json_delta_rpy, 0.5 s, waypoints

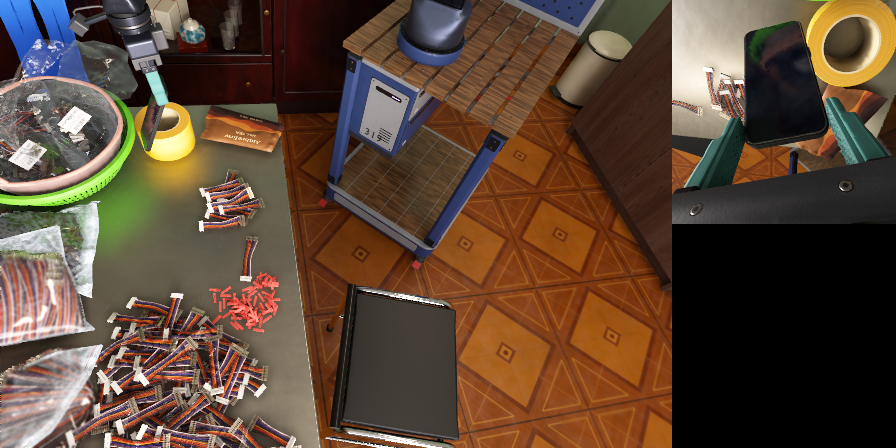R 896 -347 991, 1 13 -99, -49 -87 -12, 71. Camera 1262 265 1571, -49 -22 -84, -58 81 12

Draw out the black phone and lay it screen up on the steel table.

{"arm": {"position": {"x": 55.3, "y": 67.2, "z": -58.0}, "rotation": {"roll": -16.0, "pitch": -25.9, "yaw": 17.1}, "grip": 0.55}}
